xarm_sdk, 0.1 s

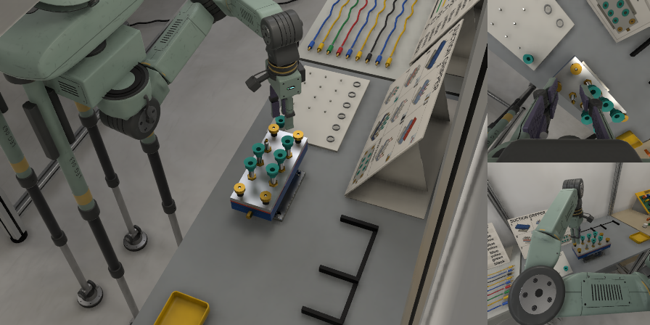R 561 163 1016, 0 0 -100, 79 -62 1, 39. Base. Camera 1073 -721 2029, -39 53 -75, 85 52 -8
arm.set_servo_cartesian([560.5, 162.9, 1016.5, 179.6, 0.1, 52.0])
arm.set_gripper_position(276)
base.move(0.0, 0.0, 0.0)

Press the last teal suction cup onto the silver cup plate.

arm.set_servo_cartesian([533.2, 203.3, 993.3, 179.8, 0.1, 51.9])
base.move(0.0, 0.1, 0.0)
